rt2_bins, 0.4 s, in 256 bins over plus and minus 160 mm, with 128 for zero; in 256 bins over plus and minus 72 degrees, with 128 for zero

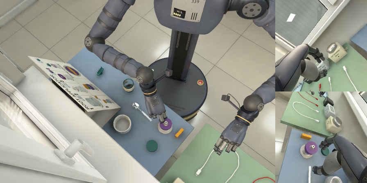R 458 -10 128, 1 0 -100, 74 67 1, 61, tips 15 9 124, 23 85 125, 7 86 125, -10 40 66, -21 40 59. L 549 280 172, 53 -5 -85, -76 41 -50, 26, tips 14 -26 124, 23 -67 125, 6 -67 125, -10 -40 66, -21 -39 60. Base. Camera 809 60 1144, -38 -17 -91, -31 95 -5

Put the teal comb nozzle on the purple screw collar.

0 91 46 132 128 129 143 123 128 128 128 128 126 128 128 124 128 128 128 130 128 128 129 128 128 128 128 128 128 186 128 128 128 128 128 128 128 128 128 128 128 128 128 128 128 128 128 128
